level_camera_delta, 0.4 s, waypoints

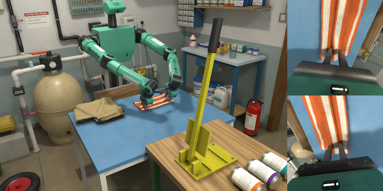R -37 726 1469, -26 83 49, 39 56 -73, 22. L 138 726 1570, -26 83 49, -40 -56 73, 22. Base. Camera 1586, -2 41 91, 100 5 0

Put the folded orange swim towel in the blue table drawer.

R515495471473500485504 L516496471473500485504 B500500500
